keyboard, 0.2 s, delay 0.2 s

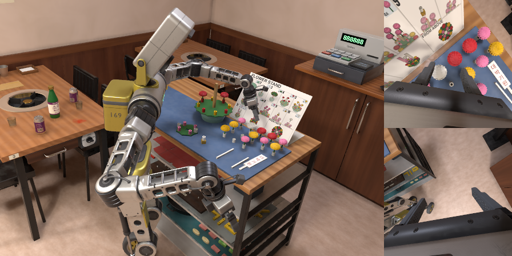R 163 781 795, 38 91 20, 46 0 -89, 110. L 419 859 1638, 42 91 -7, -17 0 -99, 62. Base. Camera 1000, 4 51 86, 100 -7 0

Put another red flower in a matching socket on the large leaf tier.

L> d6 f11 s6 q2
